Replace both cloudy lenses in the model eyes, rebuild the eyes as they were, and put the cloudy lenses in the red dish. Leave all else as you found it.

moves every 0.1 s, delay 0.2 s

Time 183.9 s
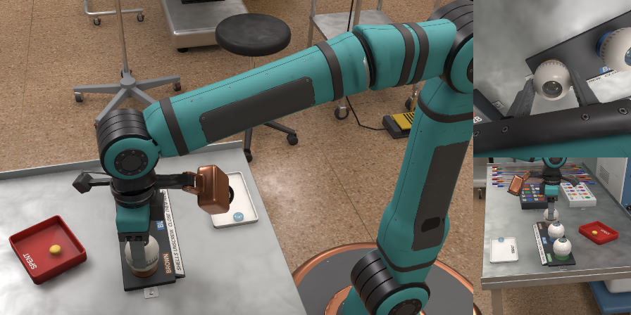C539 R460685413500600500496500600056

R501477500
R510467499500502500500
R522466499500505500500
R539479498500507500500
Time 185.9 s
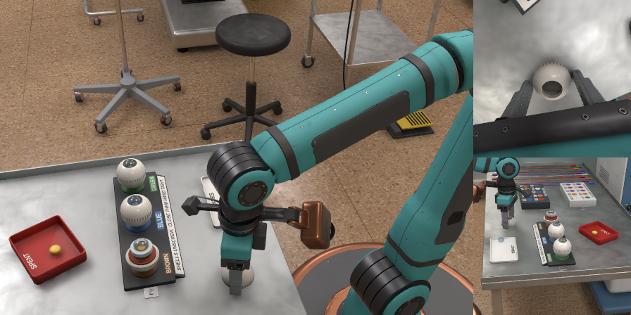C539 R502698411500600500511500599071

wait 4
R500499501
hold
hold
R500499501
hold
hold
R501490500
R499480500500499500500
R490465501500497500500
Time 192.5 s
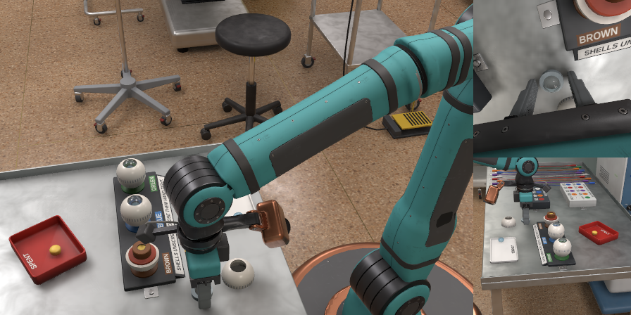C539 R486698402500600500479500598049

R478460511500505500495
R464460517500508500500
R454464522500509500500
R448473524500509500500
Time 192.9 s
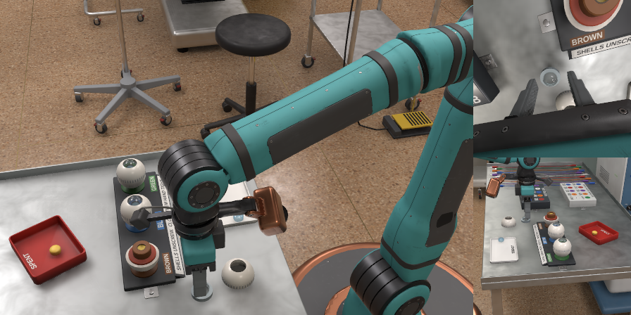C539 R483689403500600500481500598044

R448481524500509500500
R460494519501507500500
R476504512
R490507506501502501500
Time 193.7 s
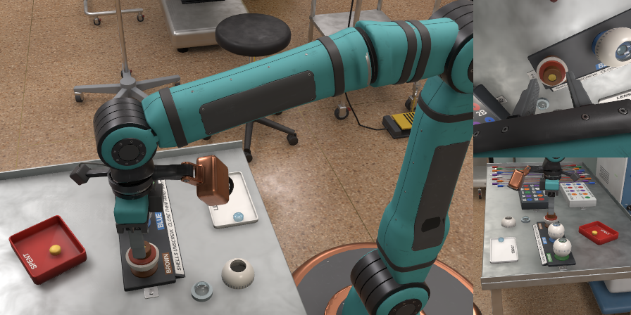C539 R460680414500600500496500600044

R501514500
R501515500
hold
R501502500
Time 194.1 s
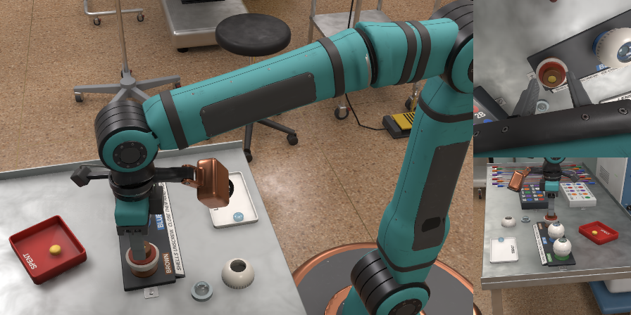C539 R460683414500600500496500600044

hold
R501499500500500500484
hold
hold
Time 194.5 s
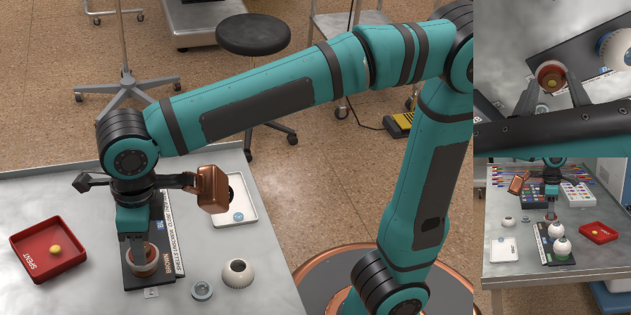C539 R460685413500600500496500600044

hold
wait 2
R501488500
R504479501
R515478503
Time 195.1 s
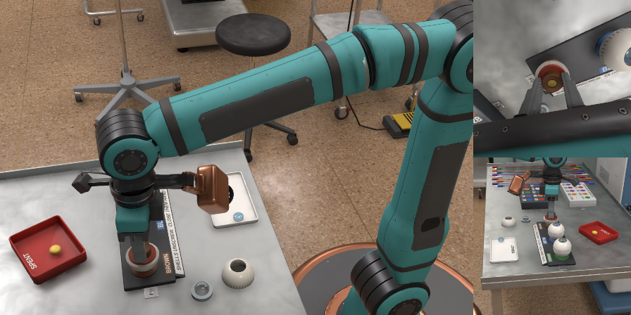C539 R460685413500600500496500600031

R530487506
R545501509500499500500
R554513510
R556524511500498500500
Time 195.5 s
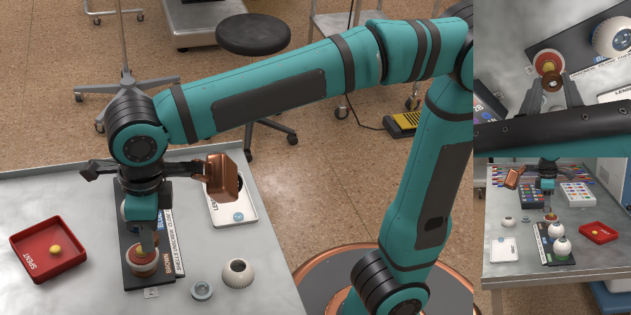C539 R466679415500600500496500600031

R553531510
R541533508
R527532505
R514525503
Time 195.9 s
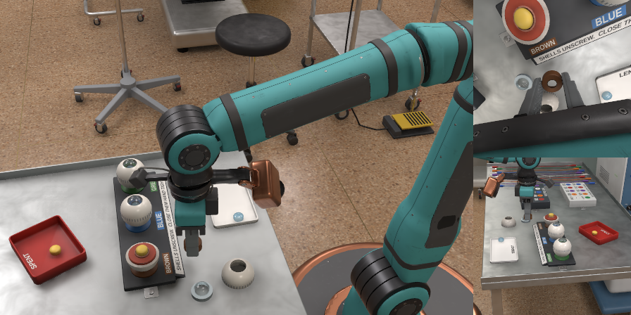C539 R484688418500600500494500600031

R506517502
R503509501
R501505501
R500502500
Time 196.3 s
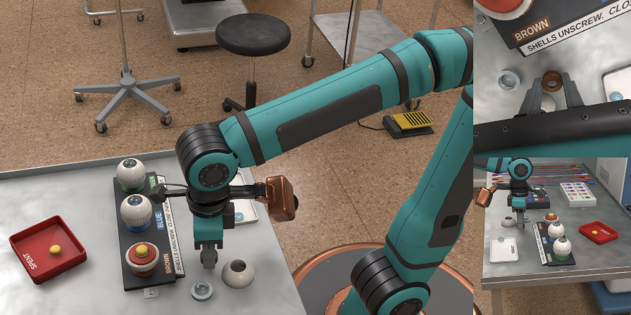C539 R489696419500600500494500600031

R500501500499500500513
hold
hold
hold
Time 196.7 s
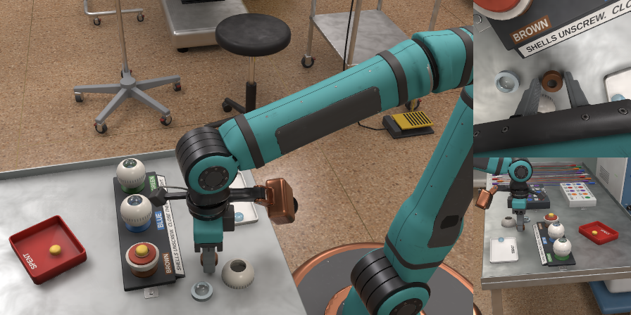C539 R489697419500600500494500600044

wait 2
R501490501
R499481500
R487469498
R473464495501500500487
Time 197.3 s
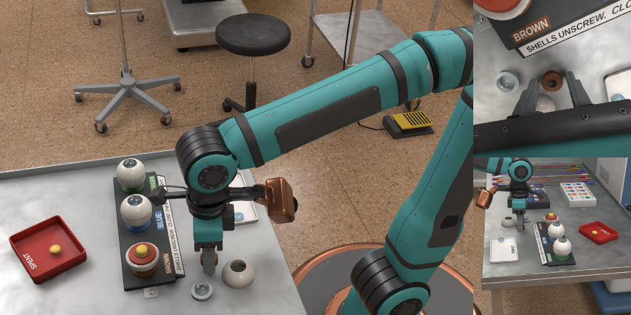C539 R489696419500600500494500600044

R457464492501501500500
R449468490
R445474489
R447481490499501500500
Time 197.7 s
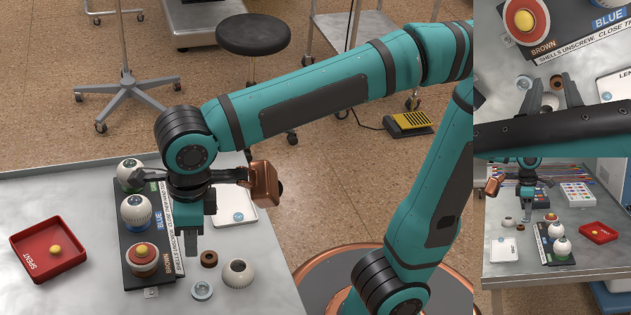C539 R477683417500600500495500600031

R459493492
R474504495500501501500
R489507498
R497504499
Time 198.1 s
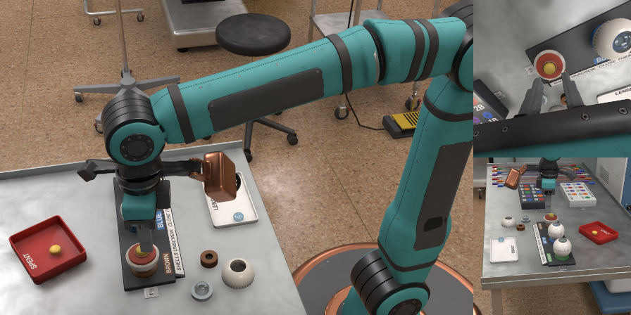C539 R462680414501600500495500600031

hold
hold
hold
R501505500
R501510500
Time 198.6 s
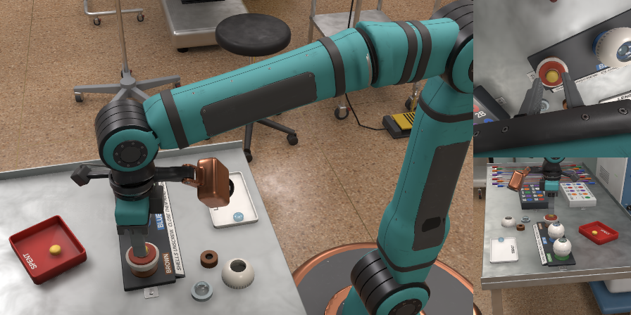C539 R460681413500600500496500600031

R501511500
hold
hold
R501499500
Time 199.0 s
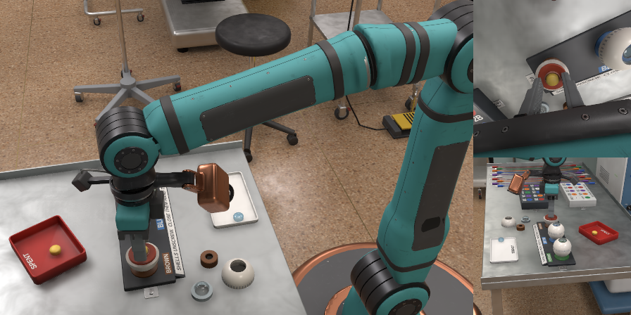C539 R460685413500600500496500600031

R501499500500500500485
hold
hold
hold
hold
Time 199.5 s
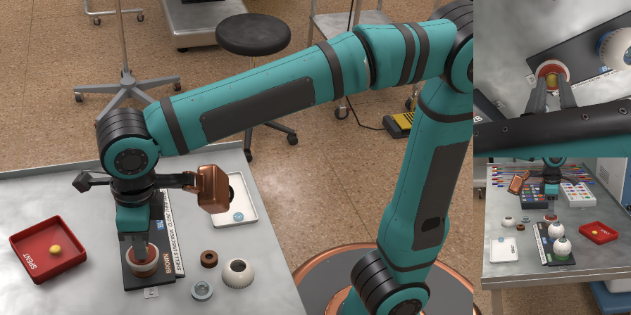C539 R460685413500600500496500600019

hold
R501490501
R498482501
R486479504500501500500
R471483507500503500500
R455491510500505500500
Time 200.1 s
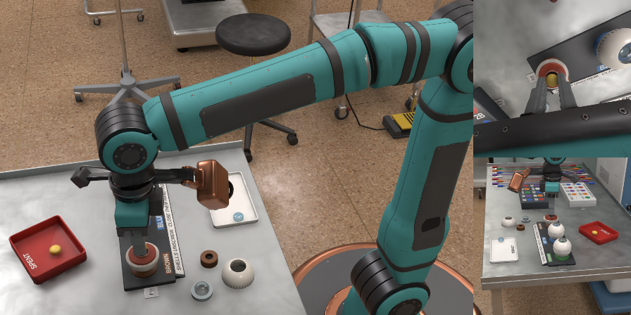C539 R460681414500600500496500600019

R446498512500505500500
R442503513500505500500
R441506514500505500500
R441508514500505501500
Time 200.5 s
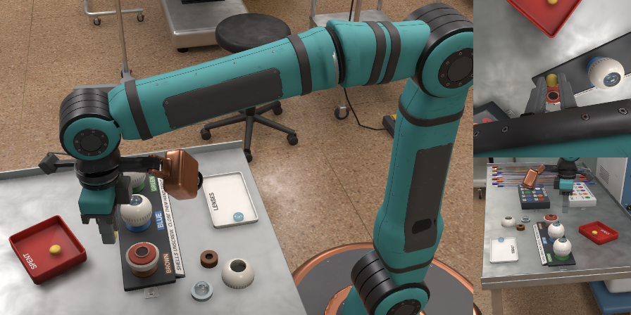C539 R442679417500600500501500600019

R442510513500504501500
R445513512500504501500
R450515511
R464516509500502501500
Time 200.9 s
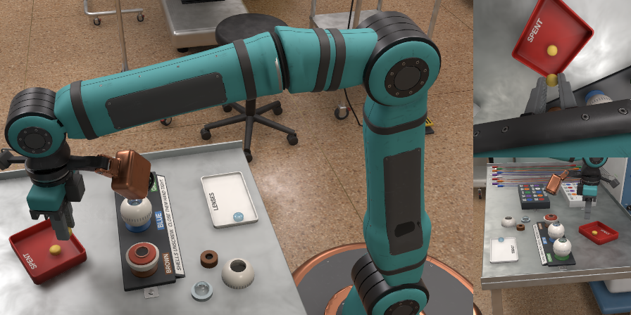C539 R422682421500600500507500600019

R480515505
R493510502500501501500
hold
hold
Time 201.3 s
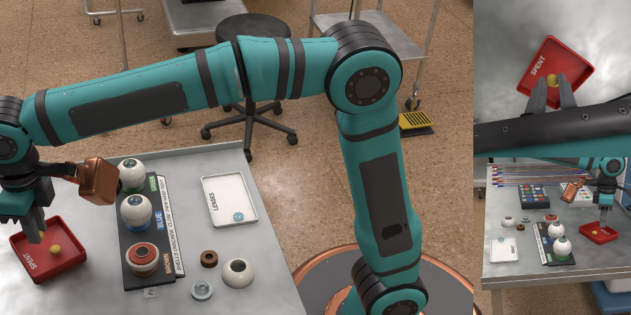C539 R412688424500600500508500600019

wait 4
R502498499
hold
hold
hold
R501506499
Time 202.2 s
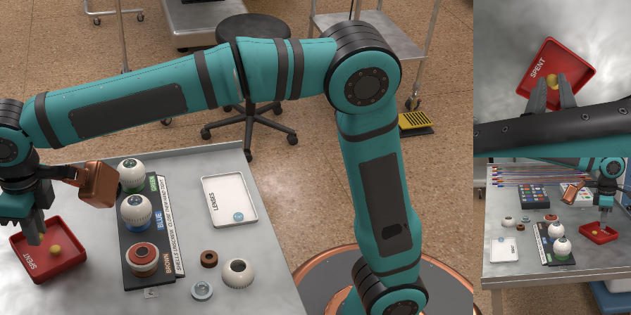C539 R412688424500600500509500600019

R501513499
R501518499
R502517499
R502513499
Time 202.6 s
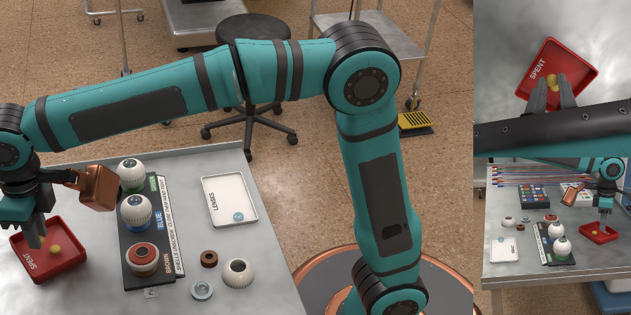C539 R412692423500600500509500600019

R502507500
R501503500
R501500500500500500512
hold
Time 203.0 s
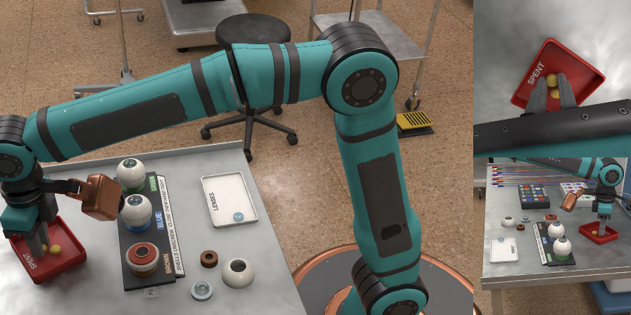C539 R412696423500600500509500600019

hold
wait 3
R501490500
R502480500
R508464501
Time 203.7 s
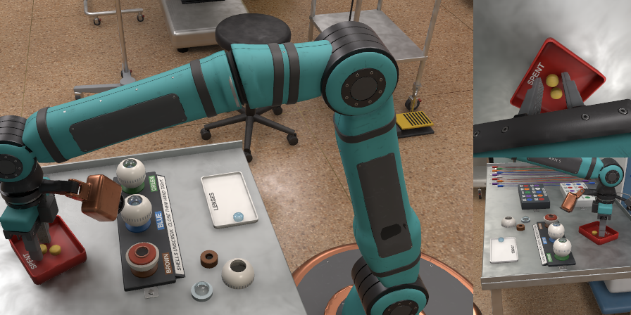C539 R412696423500600500509500600031

R517454503
R532453507
R545459510
R556470513500501500500
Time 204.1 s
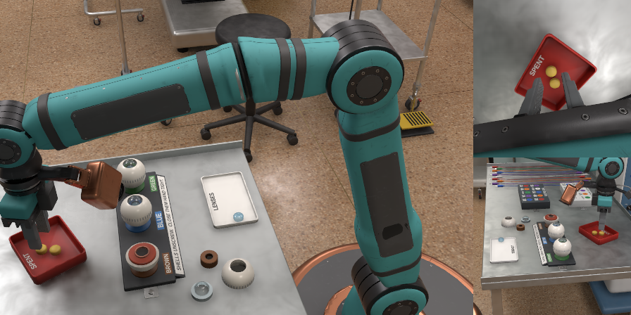C539 R414687424500600500509500600031

R562480514
R565489515
R566495515500501500500
R566499515500502500500
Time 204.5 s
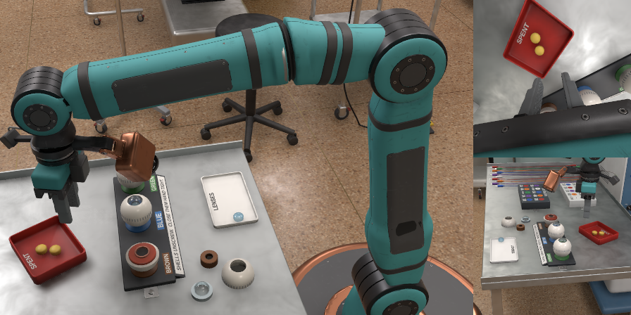C539 R430675428500600500510500600031

R566502515
R566505515501502499500
R566507515501502499500
R565510515500502499500
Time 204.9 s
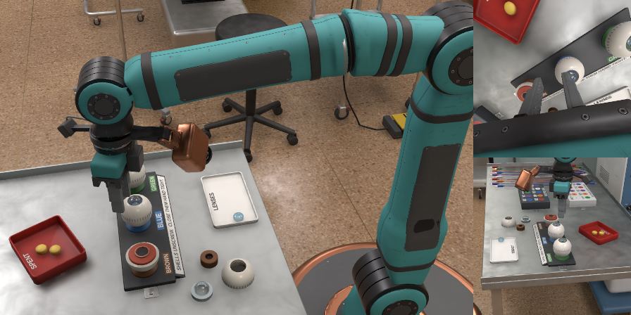C539 R455675434499600499512501599031

R565512515500502500500
R564514515500502500500
R564515514500503500500
R562518514500503499500
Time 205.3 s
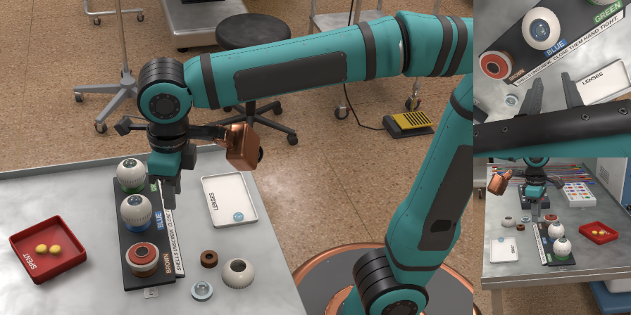C539 R477679439499600500514500599031

R557520513500503499500
R543520510
R527518506
R513512503
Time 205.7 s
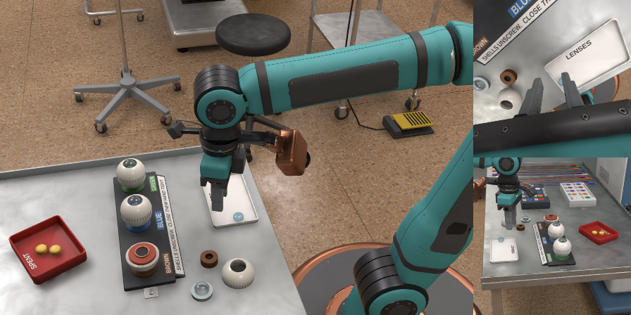C539 R497685444500600500517500599031

hold
hold
hold
R500499500500501500500
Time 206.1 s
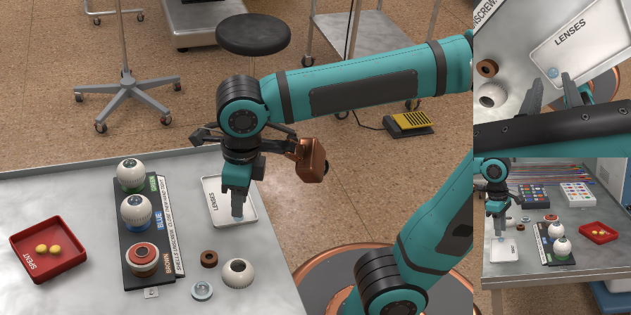C539 R502690445500600500518500598031

hold
R500502501
R500506502
R501510502
R501514501
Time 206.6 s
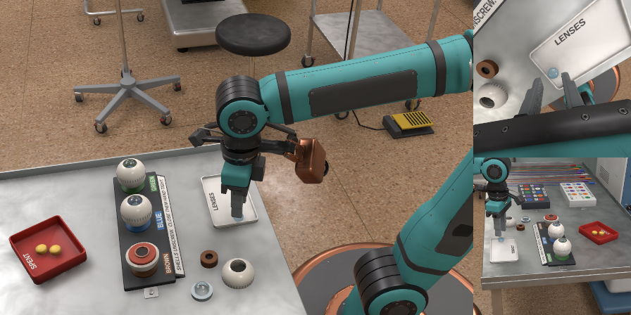C539 R502690445500600500518500598031

R501514501
R500510501
hold
R501501500
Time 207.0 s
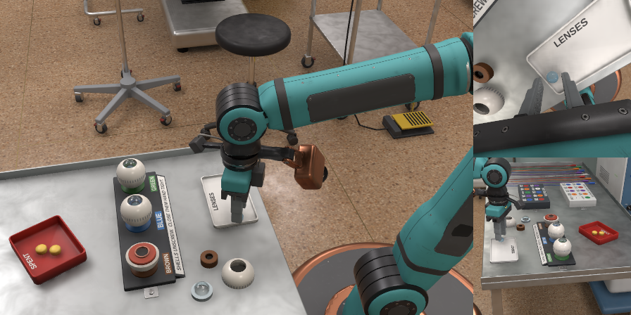C539 R502695446500600500518500598031

hold
R501499500500500500485
hold
hold
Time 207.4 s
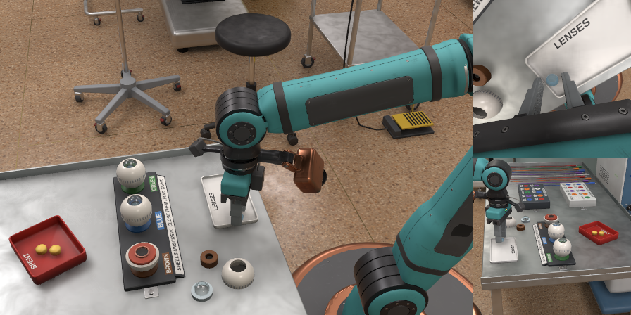C539 R502696445500600500518500598031

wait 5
R501500501
hold
hold
hold
R500491501
R498482500
R487474491500497500500
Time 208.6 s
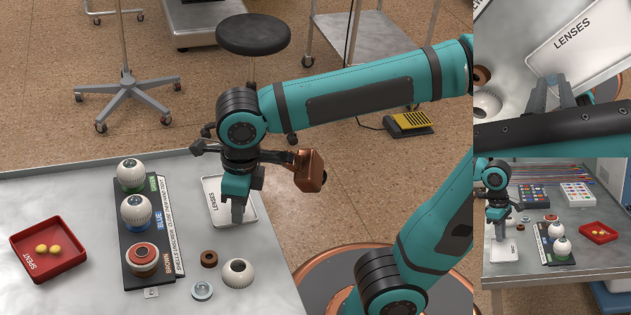C539 R502696446500600500518500598019

R475472481500494500500
R461474471500492500500
R454477466500491500500
R451480463500491500500
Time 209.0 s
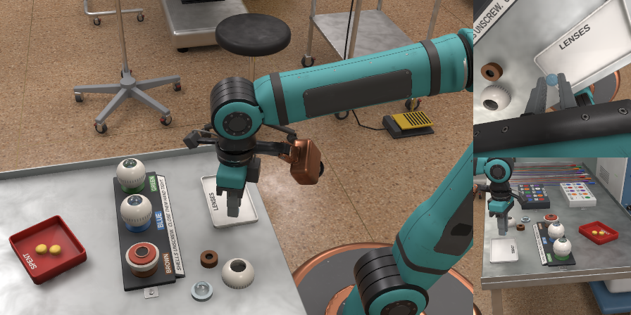C539 R497687442500600500514500599019

R450483461500492500500
R450485461499492501500
R450488461499493501500
R451491463499494501500
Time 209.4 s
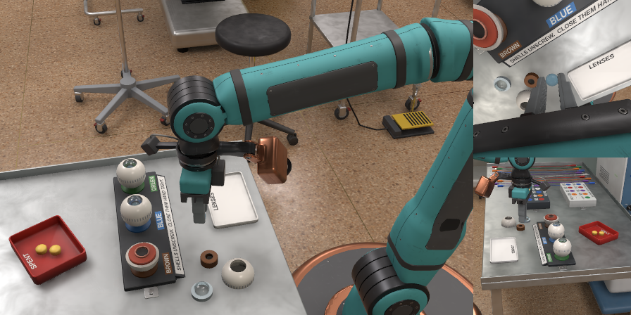C539 R480681429501600501505499600019

R454496465500495500500
R466504474500496500500
R481510484
R493509494499499501500
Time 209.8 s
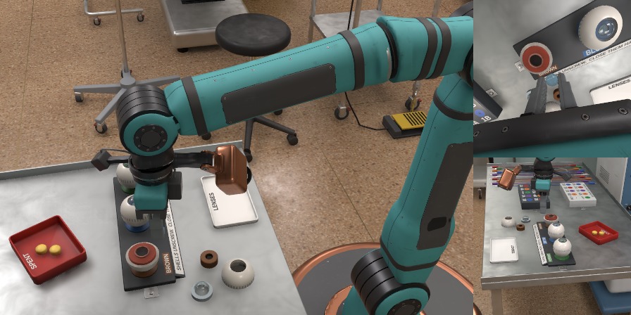C539 R464679416501600501497499600019

hold
hold
hold
R502504500
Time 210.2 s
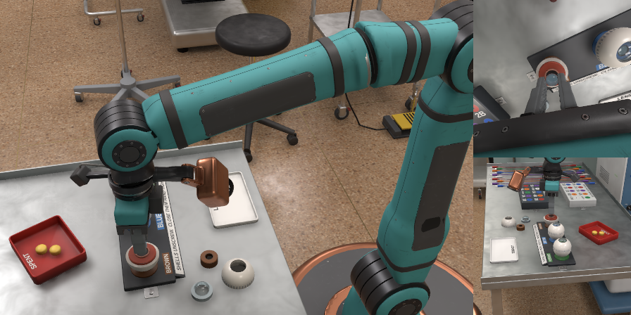C539 R460681414500600500496500600019

R502507500
R502508500
R501506500
hold
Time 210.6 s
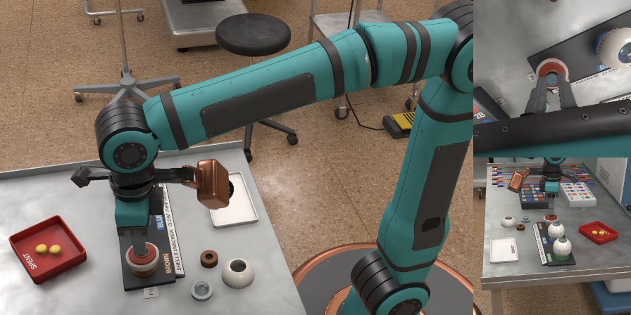C539 R460683414500600500496500600019

R501501500500500500512
hold
hold
hold
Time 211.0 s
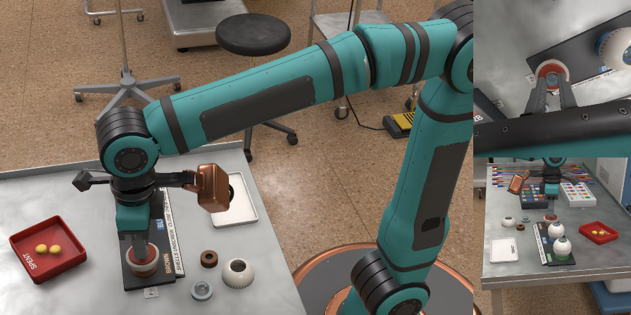C539 R460685413500600500496500600031

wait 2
R501490500
R503482501500500500513
R516479503
R532485506500499500500
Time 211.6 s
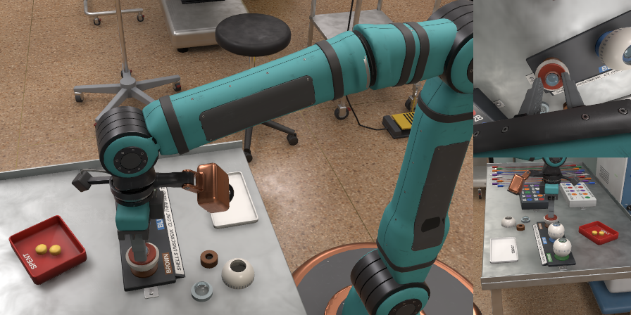C539 R460683413500600500496500600031

R548497509
R557507511
R558517512500499500500
R554522511
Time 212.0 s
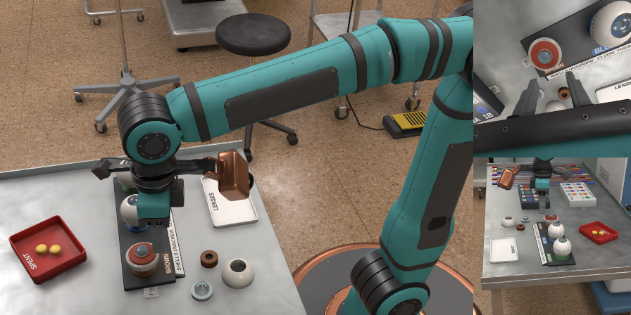C539 R473680416500600500495500600044

R539524508500499500500
R524521505
R510514502
hold
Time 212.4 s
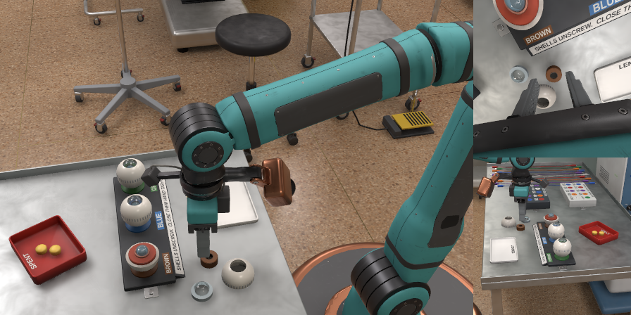C539 R488688419500600500494500600044

hold
hold
R501506501
R501514500
R501519500
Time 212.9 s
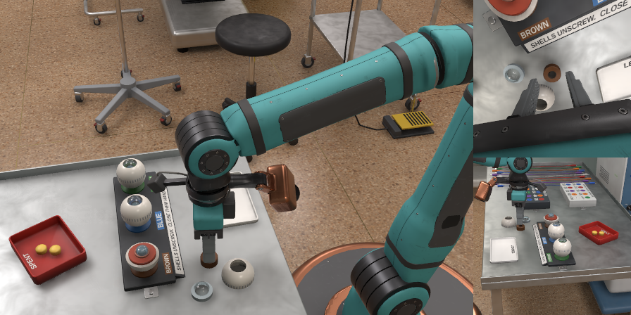C539 R489690419500600500494500600044

R500518500
R501513501
R501507501
hold
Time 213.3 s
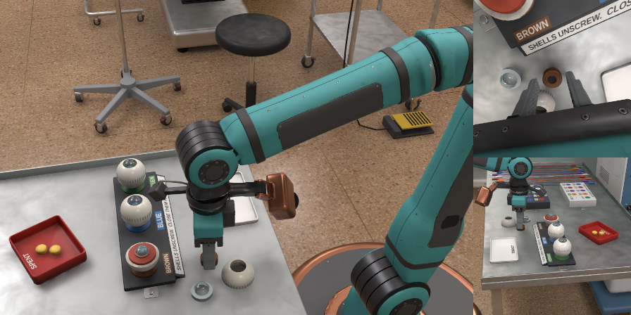C539 R489696419500600500494500600044

hold
R501499500500500500484
hold
hold
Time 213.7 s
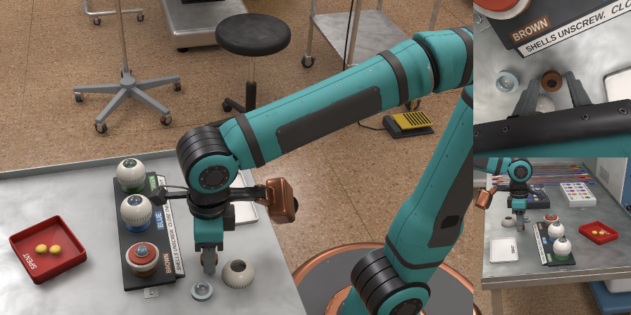C539 R489697419500600500494500600044

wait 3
R500490500
R498481500
R487469498
R473463495
